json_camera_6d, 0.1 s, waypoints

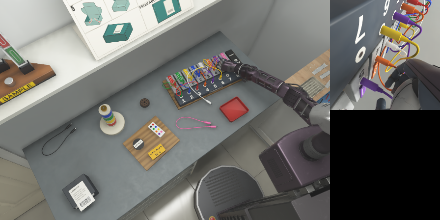R 337 -287 1422, -18 -66 73, -98 19 -7, 11, tips 14 23 90, 14 57 91, 5 36 62, -9 34 55, -18 32 49. Base. Camera 1261, -2 -42 -91
{"arm": {"position": [0.337, -0.287, 1.422], "rotation": [0.090, 0.725, 0.683, -0.980, 0.186, -0.067], "gripper": 0.011, "thumb": [0.014, 0.023, 0.090], "index": [0.014, 0.057, 0.091], "middle": [0.005, 0.036, 0.062], "ring": [-0.009, 0.034, 0.055], "little": [-0.018, 0.032, 0.049]}, "base": [0.000, 0.000, 0.000]}

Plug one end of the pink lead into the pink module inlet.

{"arm": {"position": [0.337, -0.286, 1.422], "rotation": [0.090, 0.725, 0.683, -0.980, 0.186, -0.068], "gripper": 0.012, "thumb": [0.014, 0.022, 0.091], "index": [0.014, 0.056, 0.091], "middle": [0.006, 0.037, 0.061], "ring": [-0.009, 0.034, 0.055], "little": [-0.017, 0.032, 0.049]}, "base": [0.000, 0.000, 0.000]}
